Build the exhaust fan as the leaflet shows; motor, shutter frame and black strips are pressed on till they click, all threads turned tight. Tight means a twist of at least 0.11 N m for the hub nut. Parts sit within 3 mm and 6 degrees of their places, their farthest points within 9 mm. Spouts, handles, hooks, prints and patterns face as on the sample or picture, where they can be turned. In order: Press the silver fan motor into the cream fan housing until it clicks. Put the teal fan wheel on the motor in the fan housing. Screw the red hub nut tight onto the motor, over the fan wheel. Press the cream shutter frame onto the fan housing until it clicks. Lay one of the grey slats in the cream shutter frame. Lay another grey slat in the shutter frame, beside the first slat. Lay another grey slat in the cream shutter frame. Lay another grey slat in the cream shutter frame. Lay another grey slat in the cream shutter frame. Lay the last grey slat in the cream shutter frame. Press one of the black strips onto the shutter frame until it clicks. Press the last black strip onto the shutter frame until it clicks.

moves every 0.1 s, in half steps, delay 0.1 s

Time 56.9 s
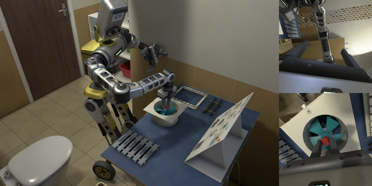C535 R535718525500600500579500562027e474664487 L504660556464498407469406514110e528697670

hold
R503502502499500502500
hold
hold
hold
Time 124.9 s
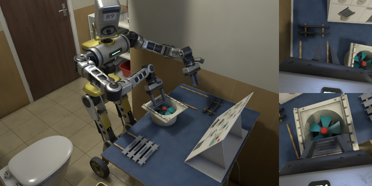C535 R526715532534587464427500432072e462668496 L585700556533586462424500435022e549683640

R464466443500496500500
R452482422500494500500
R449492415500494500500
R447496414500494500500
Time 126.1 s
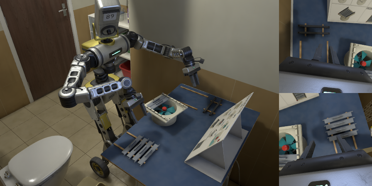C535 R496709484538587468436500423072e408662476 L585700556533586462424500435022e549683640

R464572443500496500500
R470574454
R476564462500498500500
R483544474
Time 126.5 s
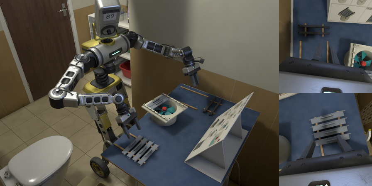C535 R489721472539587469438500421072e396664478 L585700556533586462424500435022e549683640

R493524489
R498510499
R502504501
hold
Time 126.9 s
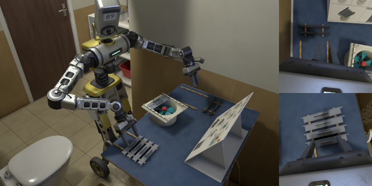C535 R486729468539587470439500421072e394666479 L585700556533586462424500435022e549683640

hold
hold
R500516500500498500500
R501532498
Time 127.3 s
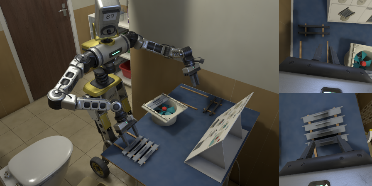C535 R486730468539587469439500421072e395666478 L585700556533586462424500435022e549683640

R501532498
R500518500
R500508500
hold
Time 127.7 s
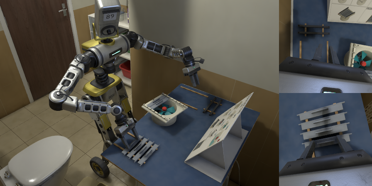C535 R486736468539587470439500421072e396668479 L585700556533586462424500435022e549683640

hold
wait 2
R500500500500500500483
hold
hold
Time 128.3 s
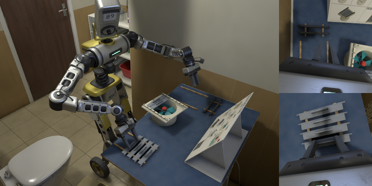C535 R486736467539587470439500421059e396668479 L585700556533586462424500435022e549683640

hold
R500494500
R501470503
R506440506
R515420518
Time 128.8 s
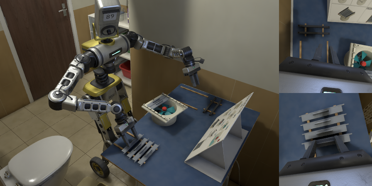C535 R487733468540587470439500421059e395667479 L585700556533586462424500435022e549683640

R526410534500502500500e521474492
R533412546500504500500
R539420552500504500500
R549440562500506500500
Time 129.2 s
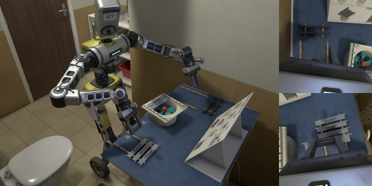C535 R493712476539587469438500422059e399662477 L585700556533586462424500435022e549683640

R558458575500506500500
R563478581500506500500
R564494583500506500500e609498510
R564500583500506500500
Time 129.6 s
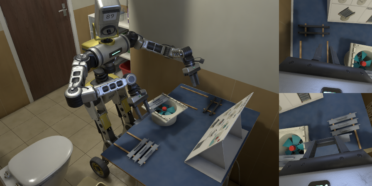C535 R505705492538587467434500425059e418662476 L585700556533586462424500435022e549683640

R563502585500506500500
R563502585500506500500
R563502585500506500500
R564502583500506500500
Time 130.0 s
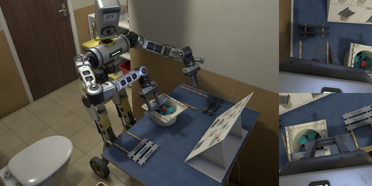C535 R519705511536587465431500428059e442662482 L585700556533586462424500435022e549683640

R562506580500506500500
R545524560501504498500
R527540540501504498500
R513532517
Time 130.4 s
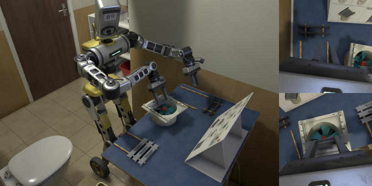C535 R530708526534587464428500431059e460664494 L585700556533586462424500435022e549683640

R504516505
R500506500
hold
R498502499
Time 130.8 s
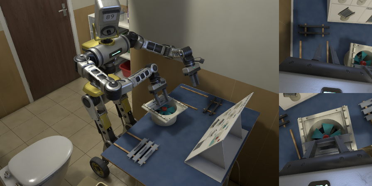C535 R532712527534587464427500432059e462666496 L585700556533586462424500435022e549683640

hold
hold
hold
R498502496495500497500
R492506493491500495500
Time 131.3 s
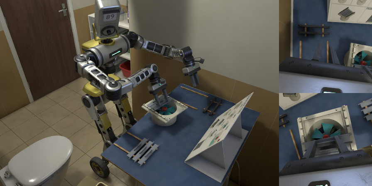C535 R531712527534587464427500432059e462666496 L585700556533586462424500435022e549683640

R492508493492500493500
R494510494494500494500
R498514496497500498500
R498520496
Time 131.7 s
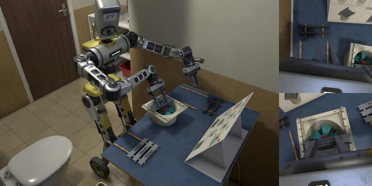C535 R530713526538583459427500431059e461667495 L585700556533586462424500435022e549683640

hold
R498516496
hold
hold
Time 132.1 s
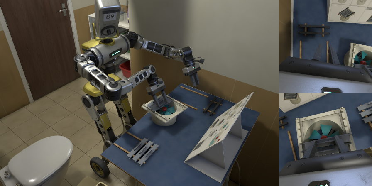C535 R530714526537582457427497432059e462667496 L585700556533586462424500435022e549683640

R498506496 L501500498
R499496497
R505492503507500500500
R511490509506500501500
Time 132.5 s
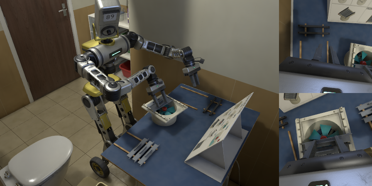C535 R530714526537583458427498432059e461667495 L585700556533586462424500435022e549683640

R509492508503500502500
hold
hold
hold
hold
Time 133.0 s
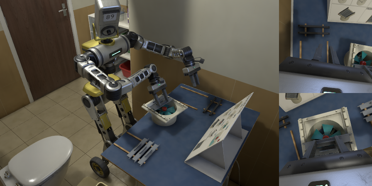C535 R532712527537584461427500432059e462667496 L585700556533586462424500435022e549683640

R500504500498500496500
R500508500495500492500
R500510500497500493500
R502510501499500495500
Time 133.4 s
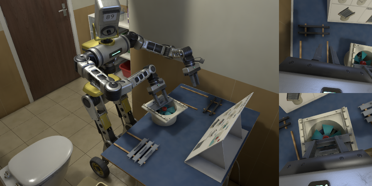C535 R532713527540582459427501431059e462667496 L585700556533586462424500435022e549683640

R502512501
R500514500
hold
R500504500
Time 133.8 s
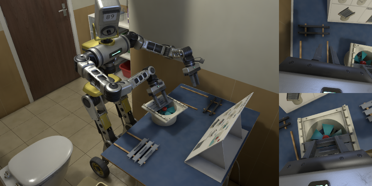C535 R532715527541581458427502432059e461669496 L585700556533586462424500435022e549683640

hold
hold
R500502500502500501513
hold
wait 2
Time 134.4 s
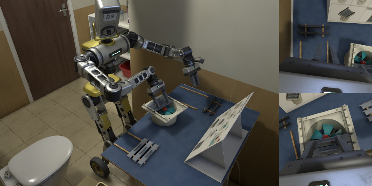C535 R532715527540582459427501431072e462669496 L585700556533586462424500435022e549683640

R499488497
R496464491e493472489
R484454472500498500500e474468473
R466466444502496501500
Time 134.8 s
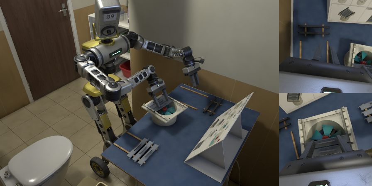C535 R531712526540582459427502432072e461666495 L585700556533586462424500435022e549683640

R454482421502494504500
R450492413502494504500
R450494413501494503500
R450496413501494503500
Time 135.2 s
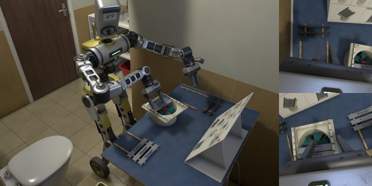C535 R522707511541583462430501429072e446663484 L585700556533586462424500435022e549683640

R450496413502494504500
R449496415502494504500
R450500416502494504500e410486483
R450510416502494504500
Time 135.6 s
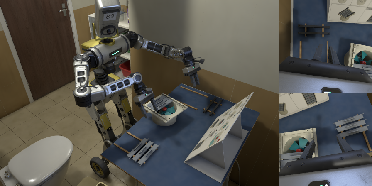C535 R511706492541584465433501425072e425662477 L585700556533586462424500435022e549683640

R454524418501496503500
R457542425501496503500
R462560432501496503500
R467574443502496501500
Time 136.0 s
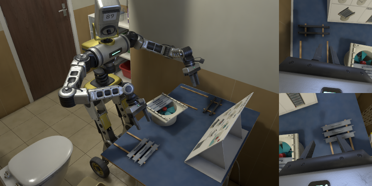C535 R502709476540585467436500423072e409661476 L585700556533586462424500435022e549683640

R472574453502496501500
R476562462
R485544475499498502500
R495526490
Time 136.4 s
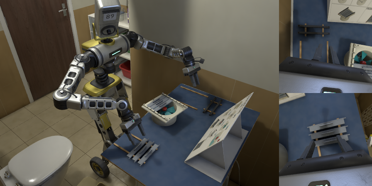C535 R495726463540586469439500421072e402665477 L585700556533586462424500435022e549683640

R498512499
hold
R500500500
hold
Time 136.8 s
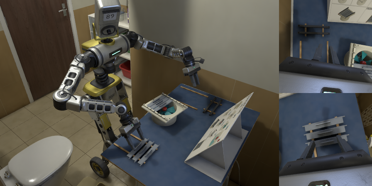C535 R494730462540587469439500421072e401667477 L585700556533586462424500435022e549683640

hold
R500516500
R500532500
R500530500
R500518500
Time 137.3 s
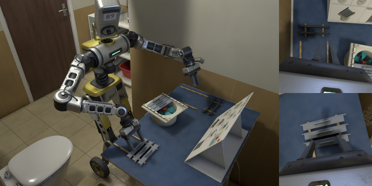C535 R494734462539587469439500421072e402668477 L585700556533586462424500435022e549683640

R500508500
hold
hold
hold
R500500500501500498483
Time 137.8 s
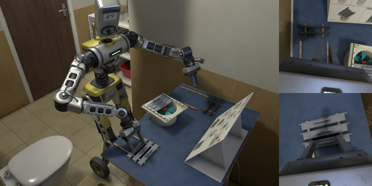C535 R494736462540587469439500421072e402669477 L585700556533586462424500435022e549683640

hold
hold
hold
R499486502e501488498
R501458503
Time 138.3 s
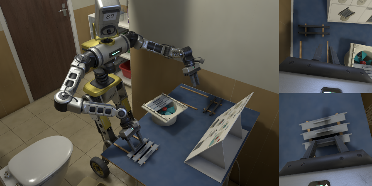C535 R494735462540586470439500421059e402669478 L585700556533586462424500435022e549683640

R508430510500502500500
R519412526
R528408538499502502500
R535414547499504502500
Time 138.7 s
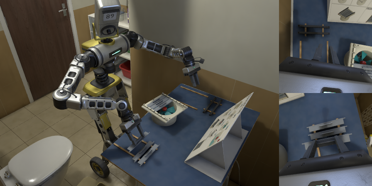C535 R496722465540586469438501421059e402664477 L585700556533586462424500435022e549683640

R542428558502504501500e557476495
R551448571502506501500
R556468578500506500500
R560486583500506500500
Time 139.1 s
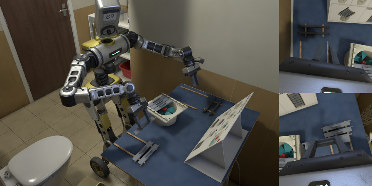C535 R503707475538587468436500423059e414660476 L585700556533586462424500435022e549683640

R561498584500506500500
R563502585498506499500
R563502585501506498500e593500531
R561500584501506498500e596496539
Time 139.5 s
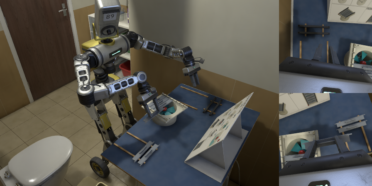C535 R518704496536587466432500427059e435660479 L585700556533586462424500435022e549683640

R560502586500506500500e593498547 Le501502498
R560502586500506500500e589500554
R554510573
R535534550500504500500
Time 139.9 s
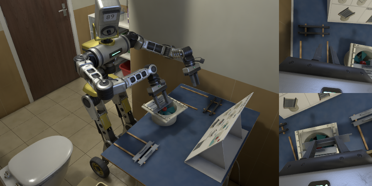C535 R530705512535587465429500430059e456659490 L586700556533586462424500435022e550683640

R519536526
R507526511
R501512503
hold
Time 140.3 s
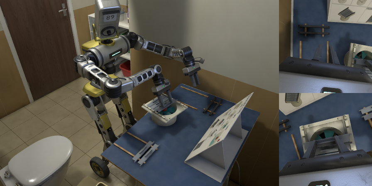C535 R537711522534587464427500432059e463663496 L585700556533586462424500435022e550684640

hold
hold
R500502500
hold
hold
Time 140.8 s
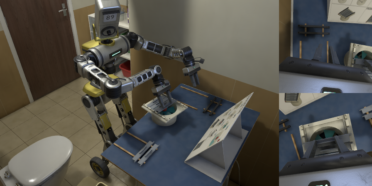C535 R537712522534587464427500431059e462663495 L585700556533586462424500435022e550684640

hold
R500504500
R500508500498500499500
R498512499
R498512499
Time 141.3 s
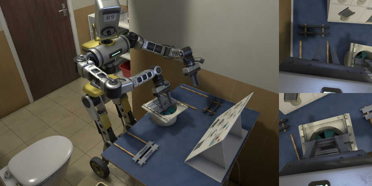C535 R537713522535586463427500432059e462664496 L585700556533586462424500435022e550684640

R500512500
R500512500
hold
hold
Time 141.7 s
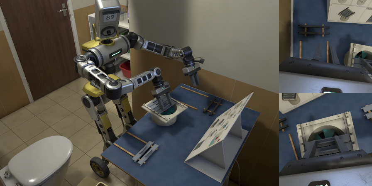C535 R537715522535586463427500432059e462665496 L585700556533586462424500435022e550684640

R500502500500500500513
hold
hold
hold
